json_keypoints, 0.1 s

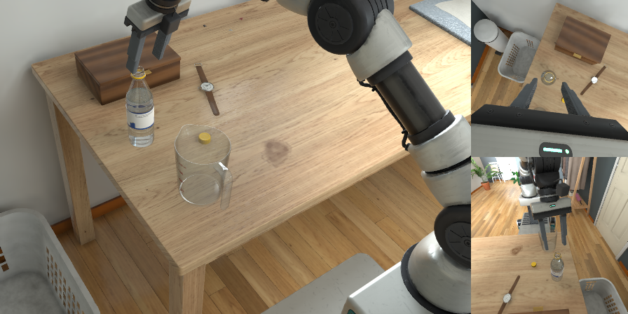R 728 176 251, 30 7 -95, 24 -97 0, 64. Camera -149 636 946, 54 -46 -70, -58 -81 8
{"arm": {"points": [691.6, 167.2, 365.2, 717.9, 216.7, 251.2, 737.9, 135.4, 251.2]}}

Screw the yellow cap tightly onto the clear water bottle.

{"arm": {"points": [692.9, 168.0, 362.1, 719.6, 217.5, 248.2, 739.5, 136.2, 248.3]}}
